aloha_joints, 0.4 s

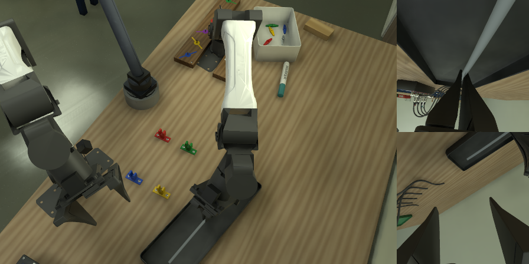R joints -18 -56 136 52 80 11, 243 -320 161, 75 -6 -66, 30 92 25, 75. L joints 51 47 67 32 64 -33, 375 -171 23, -2 -66 -75, 100 -4 1, 4. Camera 518 -417 827, -32 43 -84, 78 63 3
[0.890, 0.821, 1.165, 0.563, 1.123, -0.584, 0.06, -0.314, -0.982, 2.375, 0.912, 1.400, 0.191, 1.00]

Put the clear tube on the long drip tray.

[0.890, 0.824, 1.165, 0.562, 1.123, -0.584, 0.24, -0.314, -0.982, 2.375, 0.912, 1.400, 0.191, 1.00]
